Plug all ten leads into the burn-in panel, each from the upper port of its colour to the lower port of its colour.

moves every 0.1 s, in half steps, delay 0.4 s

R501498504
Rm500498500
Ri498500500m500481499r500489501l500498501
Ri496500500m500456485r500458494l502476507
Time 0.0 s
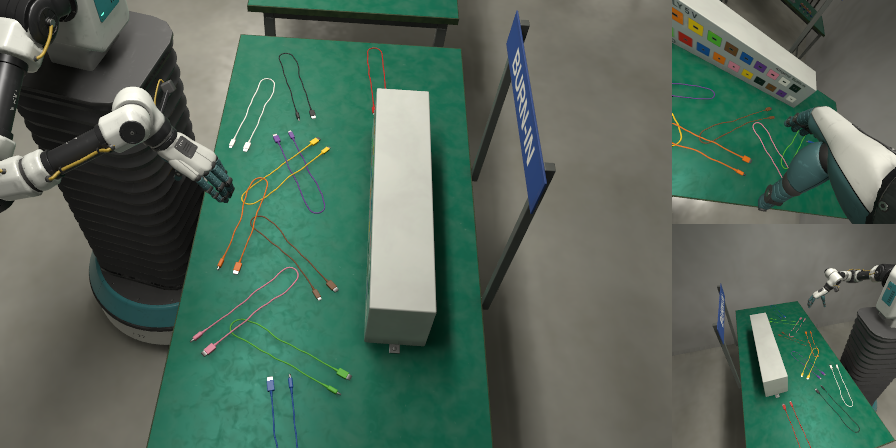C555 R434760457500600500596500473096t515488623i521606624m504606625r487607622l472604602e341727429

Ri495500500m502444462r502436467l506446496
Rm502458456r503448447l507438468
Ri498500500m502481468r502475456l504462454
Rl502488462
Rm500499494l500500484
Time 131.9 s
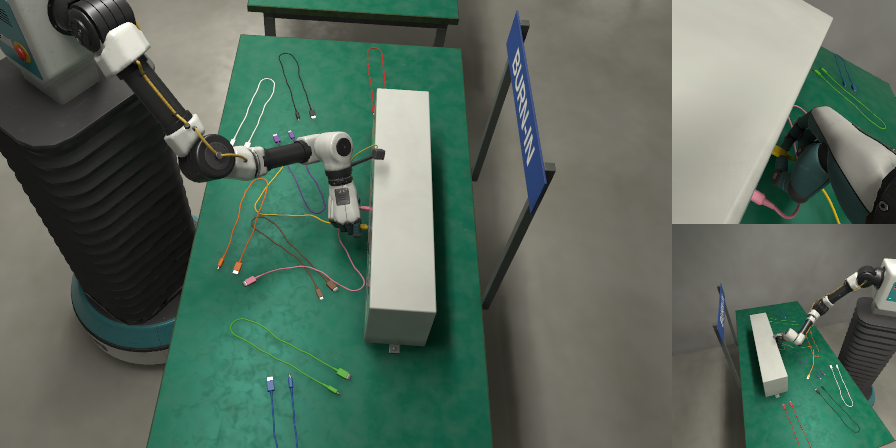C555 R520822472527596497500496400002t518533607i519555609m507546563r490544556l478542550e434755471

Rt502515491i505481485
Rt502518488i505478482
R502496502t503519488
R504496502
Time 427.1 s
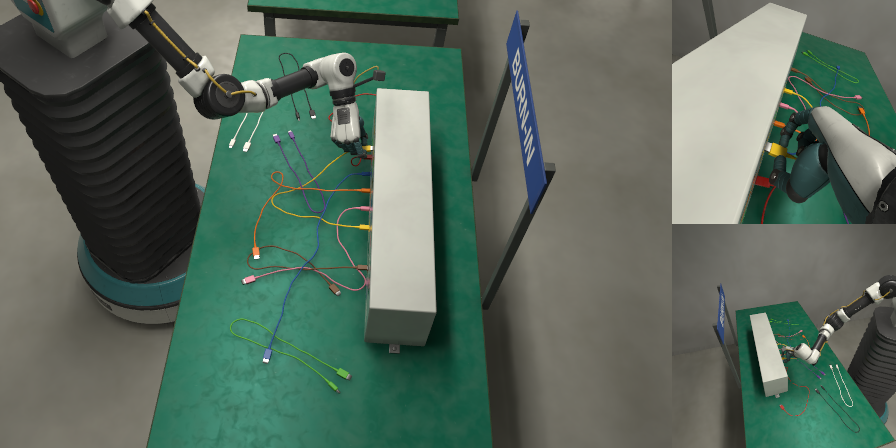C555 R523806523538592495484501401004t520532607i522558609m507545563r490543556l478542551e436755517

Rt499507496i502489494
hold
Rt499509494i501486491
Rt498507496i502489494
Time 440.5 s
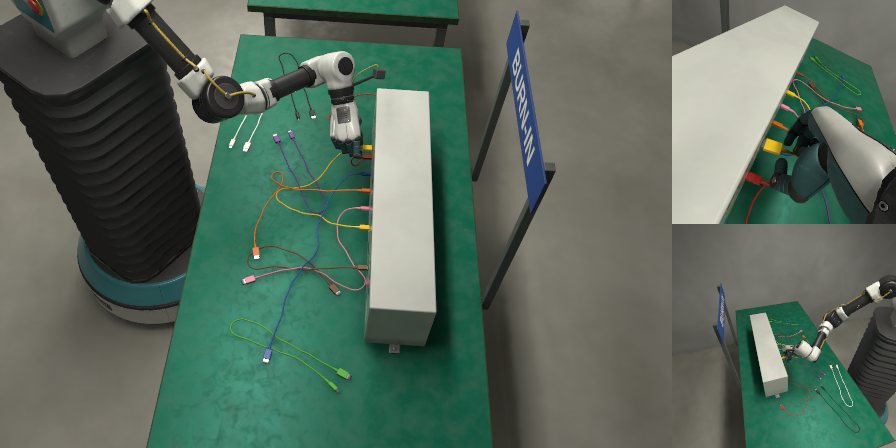C555 R521805523530595498495500400009t518530606i518564608m506543574r490540566l478539559e436753513

hold
Ri501495500
Rt500502500i500495500
Ri500495500
Rt500501500i500495500
Rt500502500i501494499
Rt500503500
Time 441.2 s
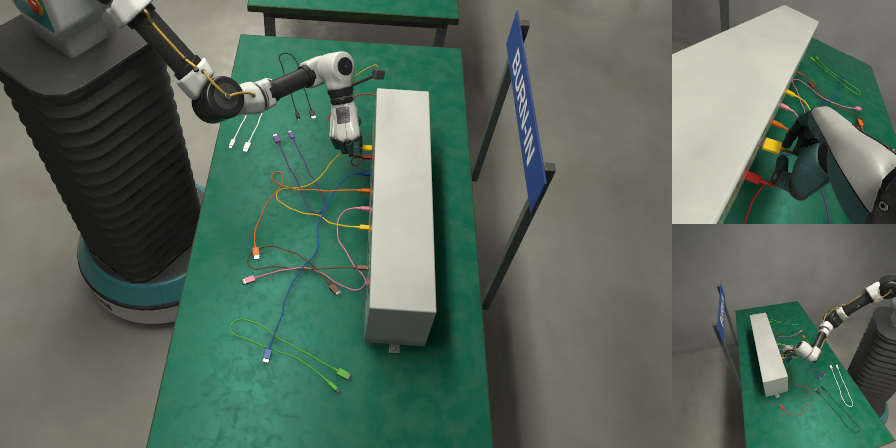C555 R521805523530595498495500400003t518533606i518560608m506543574r490540566l478539559e435753513

Rt500501500i500499499
Rt501508496i502492495m500500499r500501499l501500499
Rt502515490i503485489m500500497r500500497l501500497
Rt503520487i504480486
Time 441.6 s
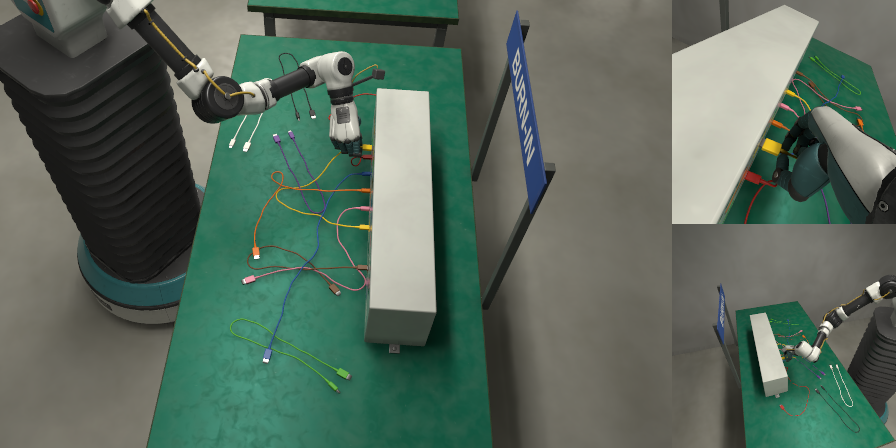C555 R521805523530595498495500400000t518535606i519555609m506543574r490540566l478539559e435753513

Rt502521486i503479484m500500497r500500497
Ri504480485m500500497r500500497l500500498
Rt502516491i503485489m500500497r500500497l501501498
Rt502512494i503488492m500500497r500500497l500501498
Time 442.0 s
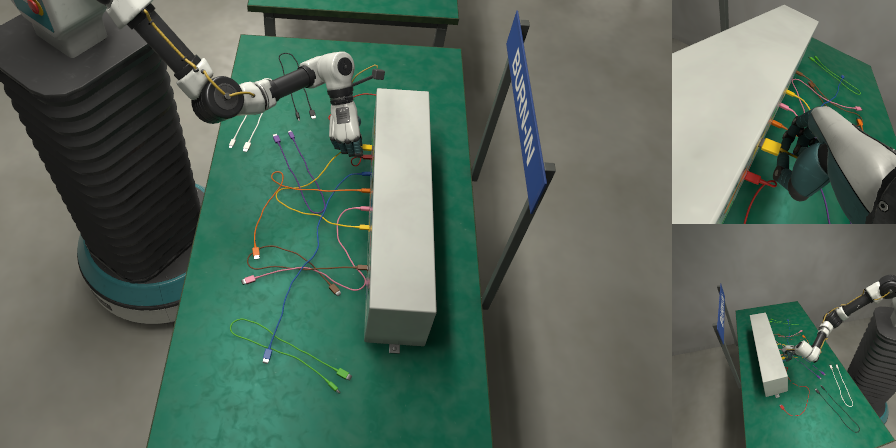C555 R521805523530595498495500400000t518538606i521553608m506543573r490540565l479539558e435753513

Rm500500497r500500497l500501498
Rm500500497l500500498
Ri503487491m500500497r500501497l500501498
R498496500t502512493l500501498
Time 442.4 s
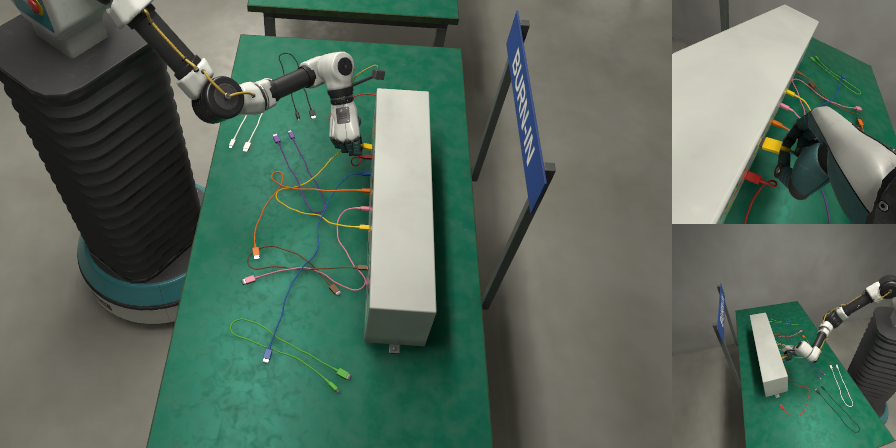C555 R521805523530595498495500400000t518541605i520550607m506543569r490540561l479540555e435753513

Rm500501498
R498498500r499501499
R498502502
R498504502t501508495i502492493m500500501r500501501l500500501
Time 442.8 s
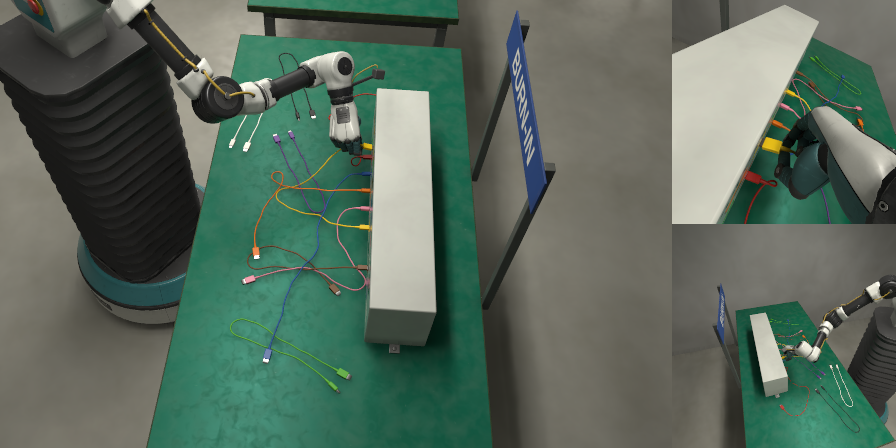C555 R521805523531595498495500400000t518541605i519550608m506543565r491540558l479541552e435753513

Rt500498499i500504498m500499505r500501504l501498503
Rt500489502i498515500m500499510r500499505l501498504
Rt500487502i498516501r500499508l501498507
Ri498513501m500500506r500499506l500499505
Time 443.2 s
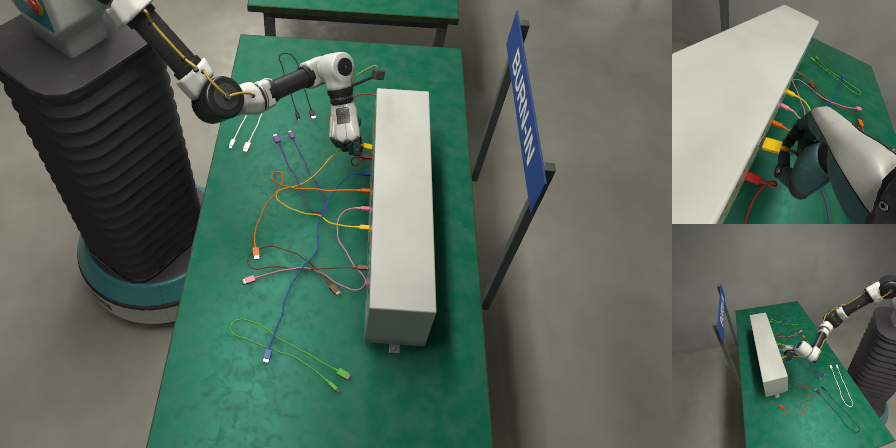C555 R521805523531595498495500400000t518540606i519549608m506544563r490541556l478542551e435753513

Rt500495500m500500503
Ri500501500m500500503l500500502
Rl500500501
R506494500m500501501
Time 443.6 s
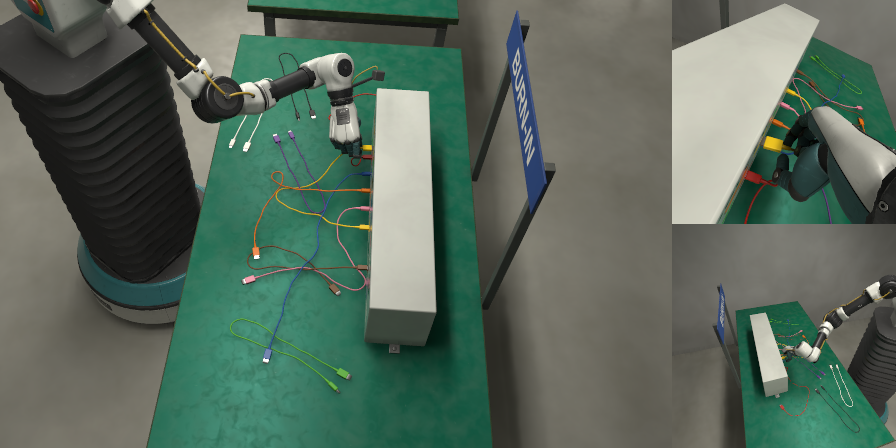C555 R521806523531595498495500400005t518532607i518561608m506543572r490541562l479539556e435753513

R516492499m500501499
R516492499
Rm500500499
hold
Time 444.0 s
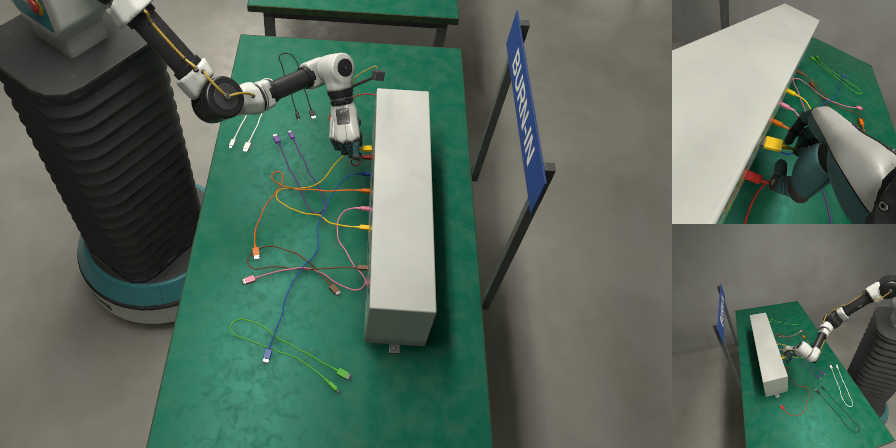C555 R521806523530595498495500400012t518528607i517567608m506543575r490540566l479539560e435753513

hold
hold
R498500500t500505500i501495500
hold
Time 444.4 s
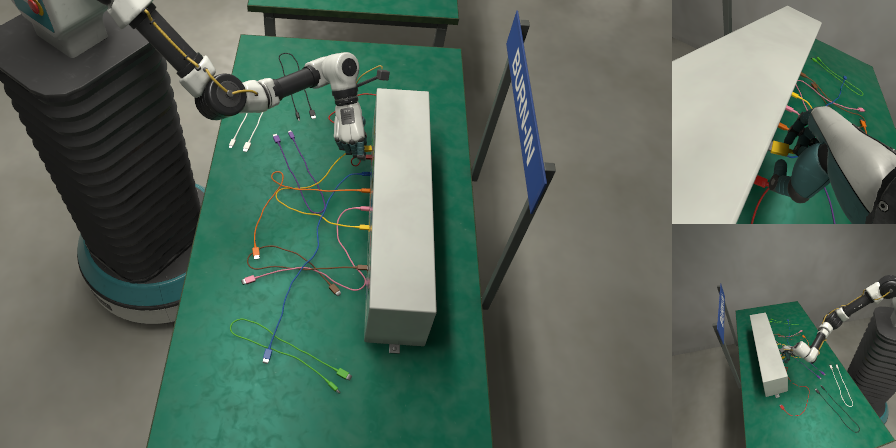C555 R524805523530595498495500400013t518527607i518566608m506544574r490540566l479539560e437753515

Ri500495500
Rt500502500i500495500
Ri500495500
Rt500500498i501497498
R498496502t501509495i502490494m500500498r500500498l500501498
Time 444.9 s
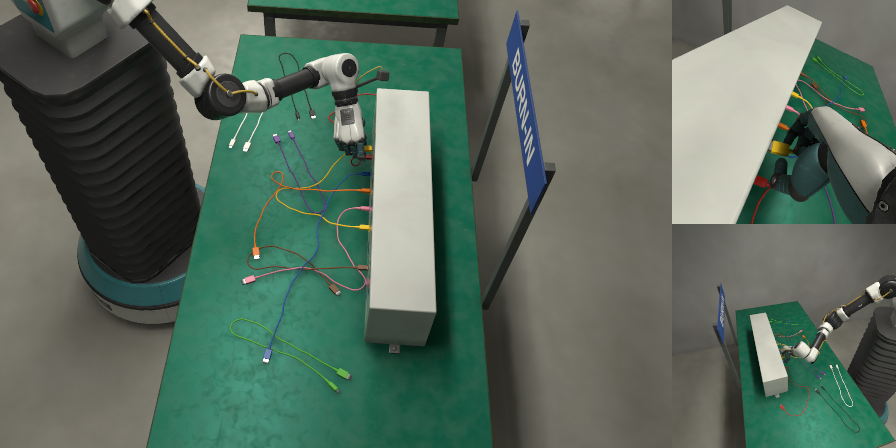C555 R524806523530595498495500400008t518531607i518563608m506544574r490540566l479539560e437753515

Rt502517490i504485489m500500497r500500497l501500497
Rt502518490i503484489m500500497l501501497
Rt502519490i504482489m500500497r500500497l501501497
Ri504482490m500500497r500500497
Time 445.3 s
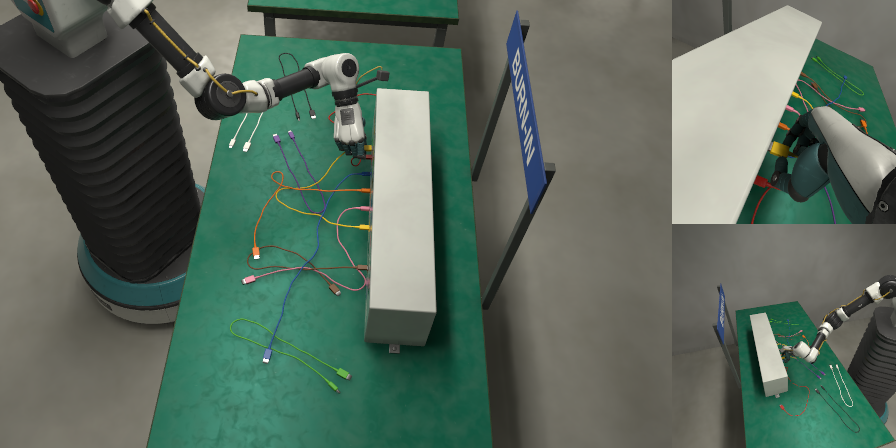C555 R524806523530595498495500400005t518531607i518560609m506544574r490540566l479539560e437753515

Rm500500497l500500498
Rm500500497r500500497l500500498
hold
Ri504482488m500500497r500501497l500501498
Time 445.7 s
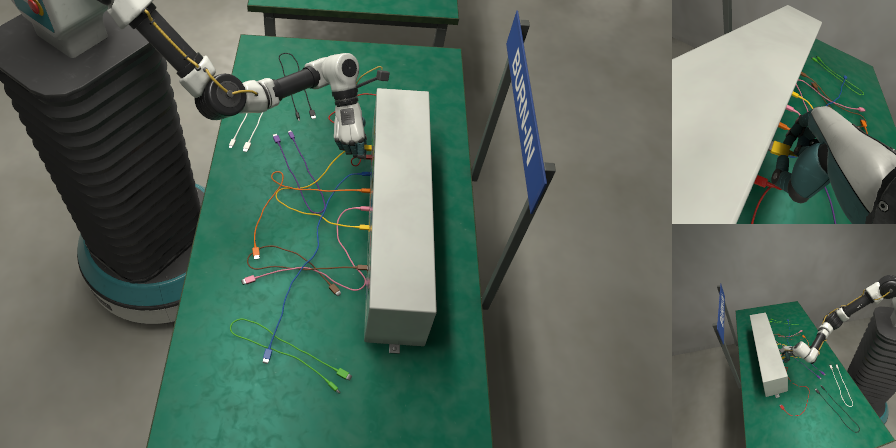C555 R524806523530595498495500400002t518534605i519558606m506544571r490540563l479540556e437753515

R500498502
R500500502502500500500m500500497l500501498
R500500504506500498500m500501498r499501498
R502500502502500498500
R502498502492500500500
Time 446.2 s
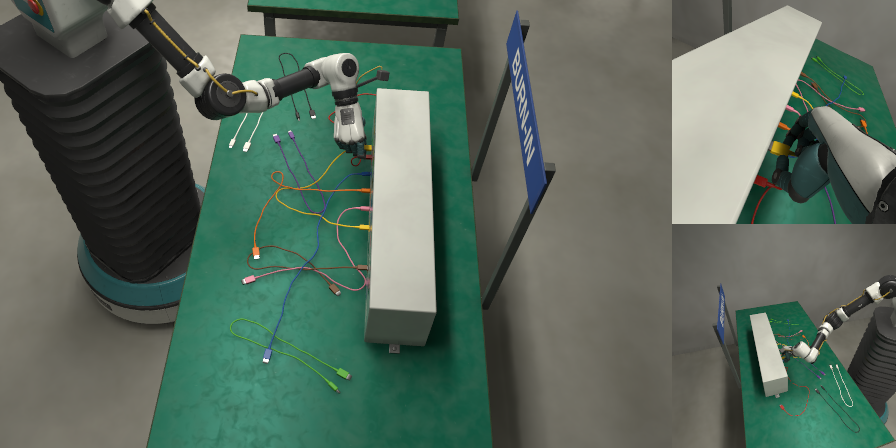C555 R524806523530595498495500400002t518534606i518558607m507544566r490541559l479540553e437753515

R504498502
R504498502500500500500
R504496502506500500500
hold
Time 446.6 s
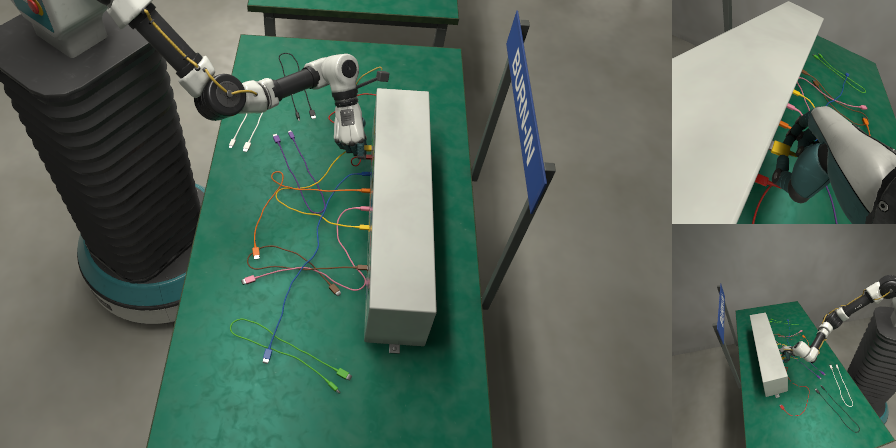C555 R524806523531595500495502400002t517534605i518558607m507545563r490542556l478541551e437753515

R504496502500498500500
hold
R504496504498500500500
hold
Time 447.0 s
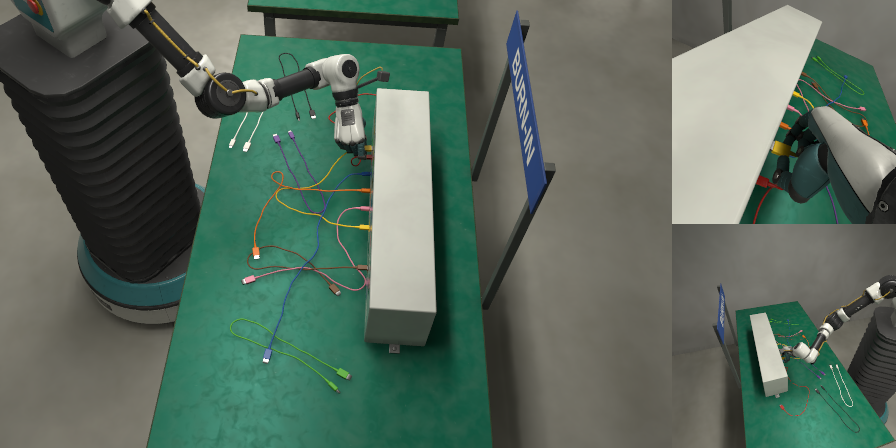C555 R524806523531595499494500400002t517534605i518558607m507545563r490542556l478541551e437753516

hold
R502496502
R500496502t503514493i503485492r500501500
Rt501505498i501494498
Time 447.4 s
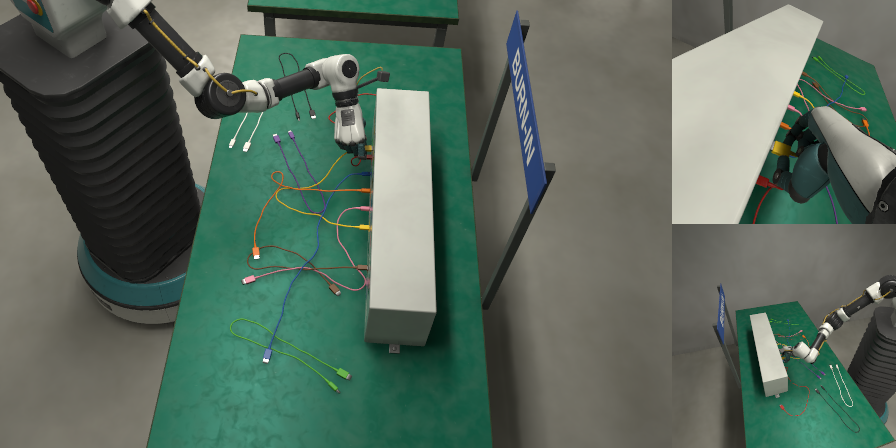C555 R524806523531595498495500400002t517534605i518558607m507545563r490542556l478541551e437753517

Rt500499500i500501500r500499500
Rt500497500i500503500r500499500
Rt500495500i500504499
Rt500493501i499506499m500499505r500500503l500499501
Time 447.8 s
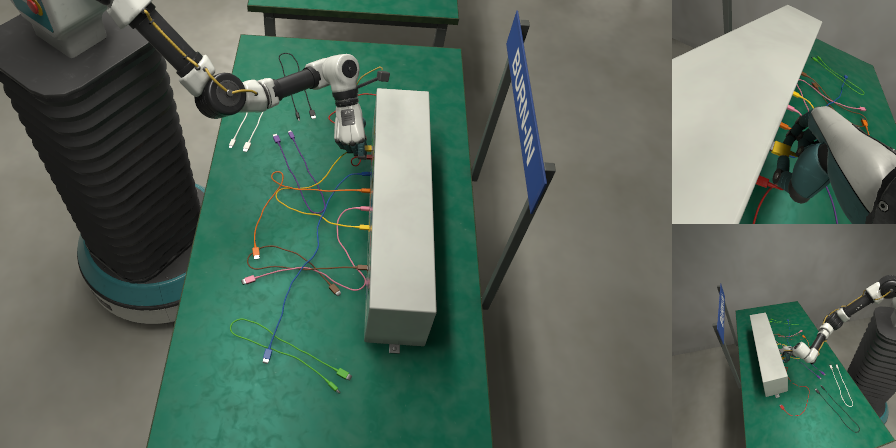C555 R524806523531595498494500400002t517534605i518558607m507545563r490542556l478541551e437753517

Rt500495501m500498507r500499504l501498505
R496496502t500499500i499503500m500498508r500499507l500499504
Rt501501500m500500506l500499503
R490492501m500501504r500500504l500500502
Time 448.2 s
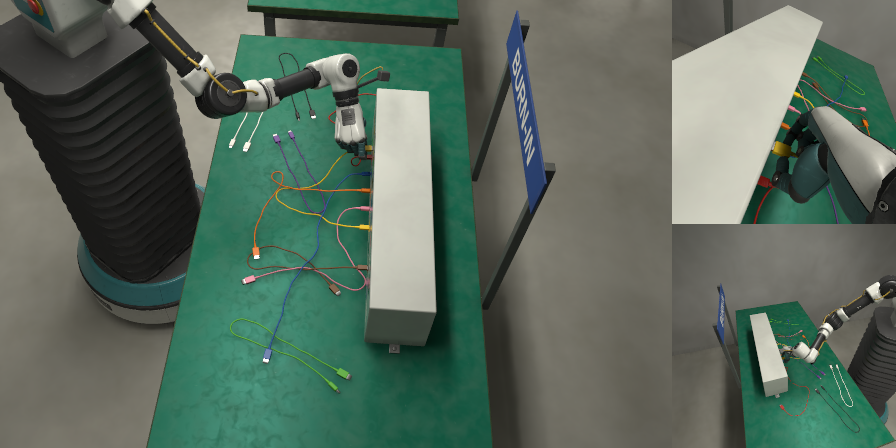C555 R525806523531595498495500400007t517531606i518562608m507545563r490541556l478541551e437753517

R484490501i500499500r500500502
R480486499r500500502l501500502
R482488499r500500502
Rm500500501l500500502
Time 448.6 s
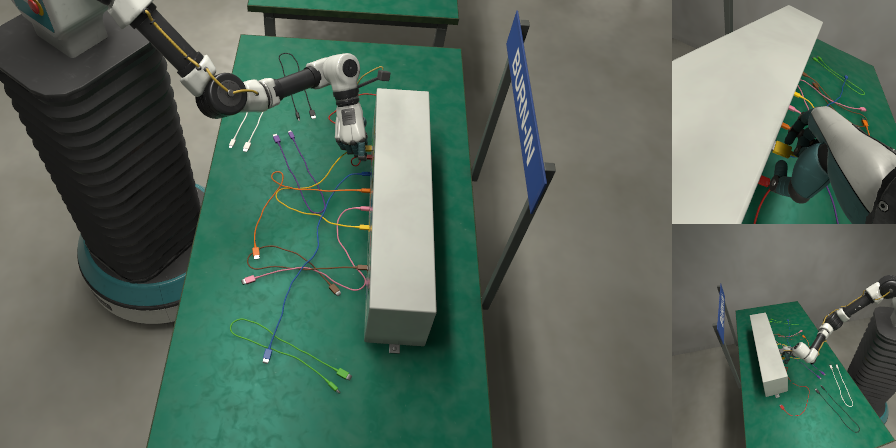C555 R525806523531595498495500400013t517527606i517567607m507543571r490540562l478540555e437753517

hold
R498496502
hold
hold
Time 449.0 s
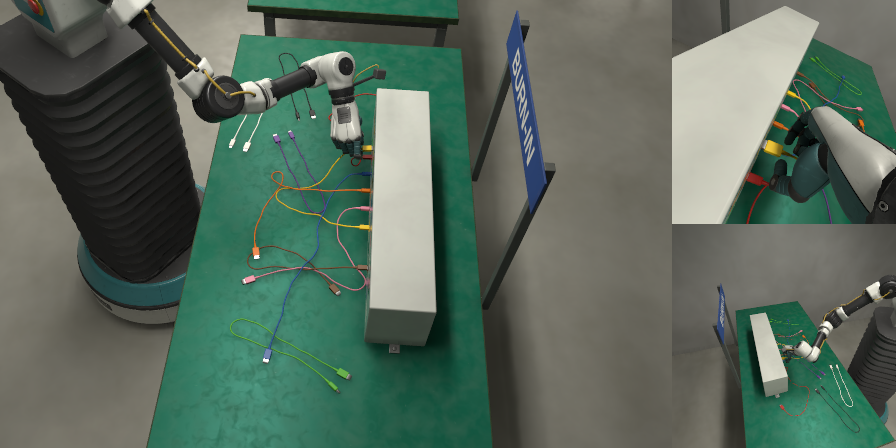C555 R522805523531595498495500400012t517528607i517566607m507544574r490540565l479540557e436753513

hold
R500498502t500505500i501496501
hold
R498498502i501495500
Ri500495500
Rt500501500i500495500
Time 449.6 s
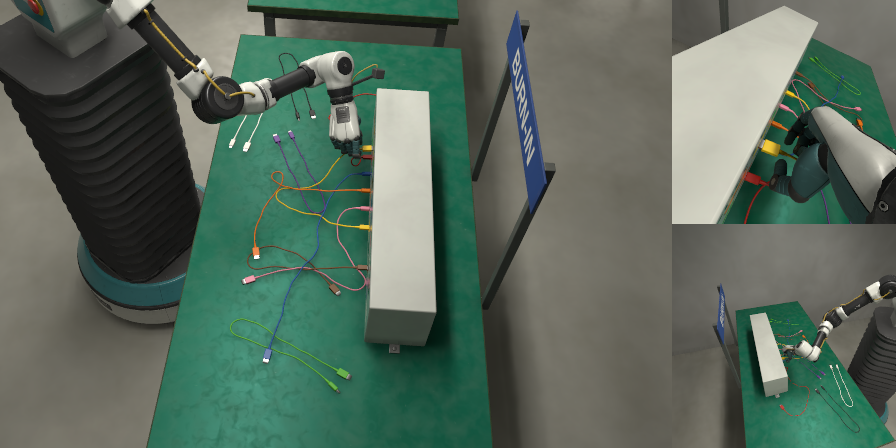C555 R521804523531595498495500400012t518528607i517566607m507544574r490540566l478540559e435752512

Rt500502500i500495500
Rt500503500i501495500
Rt500503500i501495500
Rt500501500i501495500
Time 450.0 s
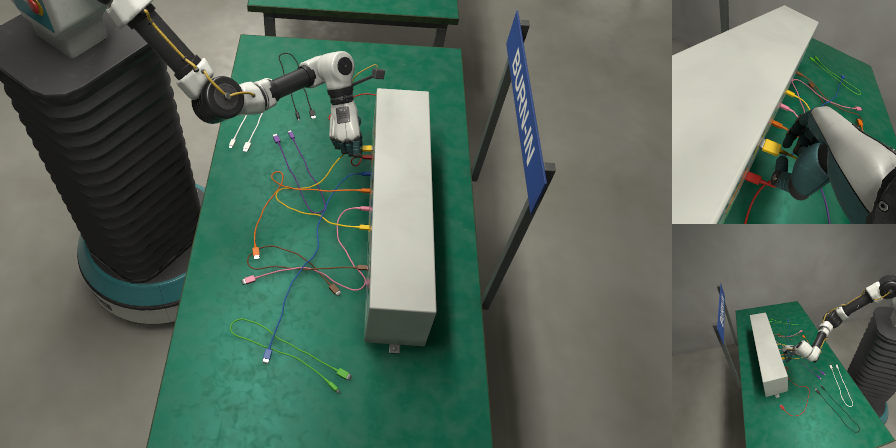C555 R521805523531595498495500400004t518533607i518560608m507544574r490540566l478540559e435753512

Rt501507495i502492494m500500498r500500499
Rt502517489i503485488m500500497r500500497l501500498
Rt503525482i504479481m500500497
Rt503524484i504479483m500500497r500500497l501501497
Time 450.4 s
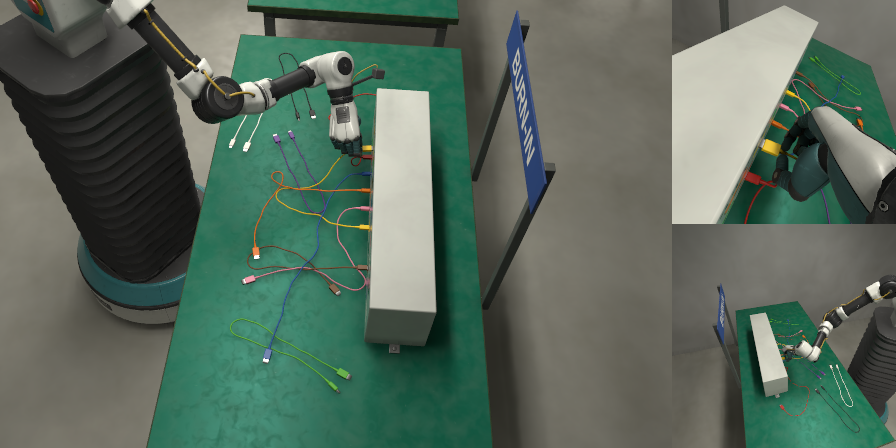C555 R521805523531595498495500400000t518535607i519555609m507544574r490540566l478540559e435753512

Rt503521487i504481486m500500497r500500497
Rt502517490i503484489m500500497l501500498
Rt502513492i503486491m500500497r500500497l500500498
Ri503486491m500500497l500500498
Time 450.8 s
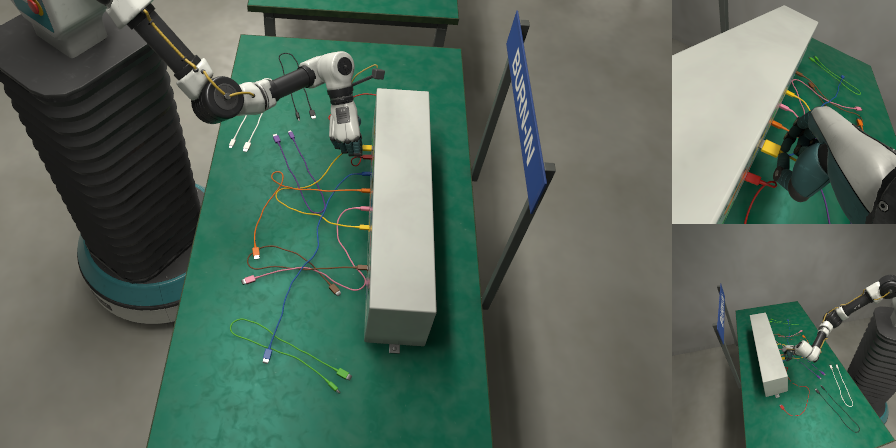C555 R521805523531595498495500400000t517537605i520553607m507544572r490540564l479540557e435753512

Rm500500497r500501497l500500498
hold
R500498502500500504500t502514492m500500497r500501497l500501498
R502498502500502508500
R506494502501504510500
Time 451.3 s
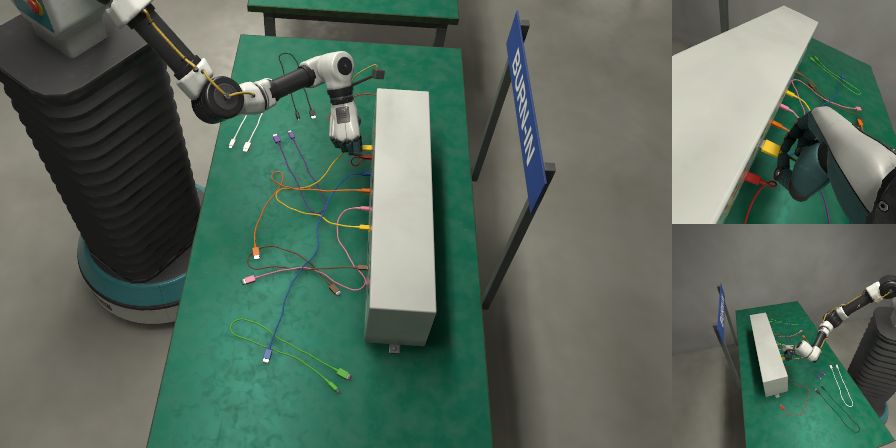C555 R521805523531595498495500400000t517538606i519553608m507544568r490540560l479540554e435753512

R508492504502510506500t503516490i504484489m500501499r500501499l500501499
R510494505500514498500t503519488i504482487
R510498505497512488500t504521486i505479484r499502499
R510500503495506480500t505524483i506477481
